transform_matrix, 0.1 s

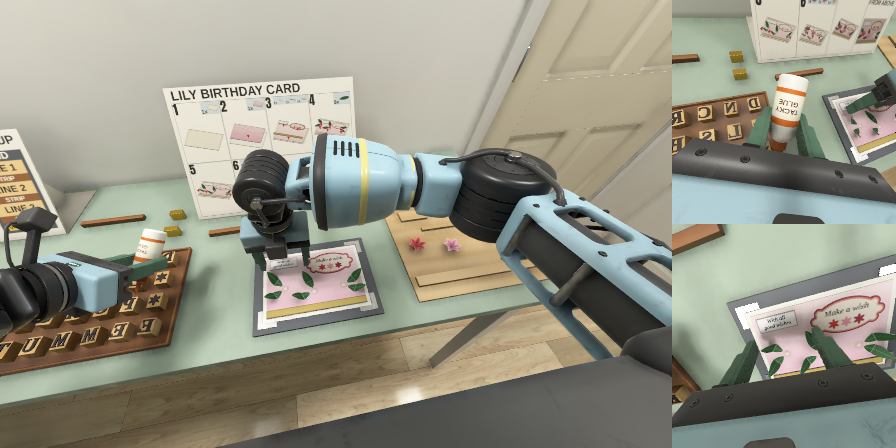R 491 40 41, 2 1 -100, -3 -100 -1, 75. L 487 261 109, 67 -33 -66, -43 -90 1, 33. Base. Head -10 49. Camera 199 -13 478, 64 -12 -76, -18 -98 0
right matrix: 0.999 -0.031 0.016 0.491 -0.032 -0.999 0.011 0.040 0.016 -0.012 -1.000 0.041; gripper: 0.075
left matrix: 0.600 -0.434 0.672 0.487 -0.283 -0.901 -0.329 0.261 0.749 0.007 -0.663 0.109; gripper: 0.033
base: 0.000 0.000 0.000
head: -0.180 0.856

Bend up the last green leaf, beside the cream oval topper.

right matrix: 0.999 0.040 0.020 0.495 0.040 -0.999 0.020 0.049 0.021 -0.019 -1.000 0.030
left matrix: 0.599 -0.434 0.673 0.487 -0.282 -0.901 -0.330 0.261 0.749 0.007 -0.662 0.110; gripper: 0.023
head: -0.178 0.857
